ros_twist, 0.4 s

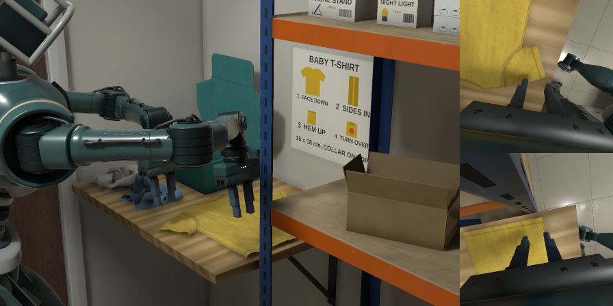R 506 -217 106, 5 -22 -97, -97 -26 1, 30. L 378 -12 83, 3 -11 -99, -96 -27 0, 34. Base. Camera -142 -1596 754, 39 87 -31, 91 -41 -1

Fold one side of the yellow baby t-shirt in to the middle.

right_twist: {linear: {x: 0.009, y: -0.038, z: -0.113}, angular: {x: 0.00, y: -0.02, z: 0.00}}
right_gripper: {position: 0.030}
left_twist: {linear: {x: 0.006, y: -0.021, z: -0.083}, angular: {x: 0.04, y: 0.00, z: 0.00}}
left_gripper: {position: 0.030}
cmd_vel: {linear: {x: 0.000, y: 0.000}, angular: {z: 0.000}}
